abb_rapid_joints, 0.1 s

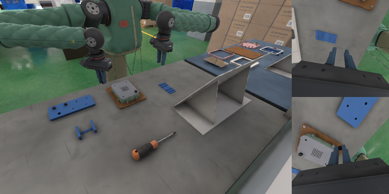R joints 40 89 -43 139 87 -88 -75, 469 -431 88, 0 0 -100, -82 -57 0, 12. L joints 85 19 -82 115 88 -98 -4, 589 -115 141, 0 0 -100, -99 17 0, 26. Torso joints 574. Camera 1042 -678 473, -54 54 -64, 69 72 3
T_ROB_R: MoveAbsJ [40.2,89.5,-43.3,139.4,86.9,-88.1,-75.1], vmax, fine, tool0;
T_ROB_R: g_MoveTo 12.2;
T_ROB_L: MoveAbsJ [85.3,19.1,-81.8,115.1,88.4,-97.8,-4.1], vmax, fine, tool0;
T_ROB_L: g_MoveTo 25.6;
Set_torso [574.4];

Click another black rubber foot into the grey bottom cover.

T_ROB_R: MoveAbsJ [43.9,80.0,-44.3,140.5,85.1,-95.4,-67.7], vmax, fine, tool0;
T_ROB_R: g_MoveTo 0.3;
T_ROB_L: MoveAbsJ [85.3,19.1,-81.7,115.1,88.5,-97.9,-4.0], vmax, fine, tool0;
Set_torso [573.2];
